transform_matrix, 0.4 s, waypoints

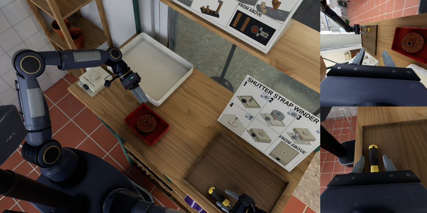R 329 -503 52, 12 75 -65, 99 -16 0, 55. L 463 -2 265, -22 -80 -55, 14 53 -83, 52. Base. Camera 72 -339 1157, 40 25 -88, 53 -85 0
right matrix: 0.103 0.987 0.125 0.329 0.637 -0.162 0.754 -0.503 0.764 0.002 -0.645 0.052; gripper: 0.055
left matrix: -0.965 0.142 -0.221 0.463 0.262 0.532 -0.805 -0.002 0.003 -0.835 -0.551 0.265; gripper: 0.052
base: 0.000 0.000 0.000

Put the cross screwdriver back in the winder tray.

right matrix: 0.102 0.987 0.125 0.322 0.636 -0.161 0.754 -0.543 0.765 0.003 -0.644 0.126
left matrix: -0.965 0.142 -0.221 0.463 0.262 0.532 -0.805 -0.002 0.003 -0.835 -0.550 0.266; gripper: 0.053
